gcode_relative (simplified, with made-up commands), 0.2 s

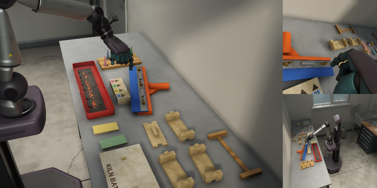R 507 15 1021, 1 0 -100, 65 -76 1, 54, tips 15 -1 124, 15 94 125, 6 43 74, -10 40 66, -21 39 59. Base. Camera 250 -1001 1578, 27 78 -56, 95 -32 1

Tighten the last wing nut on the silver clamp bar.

M2
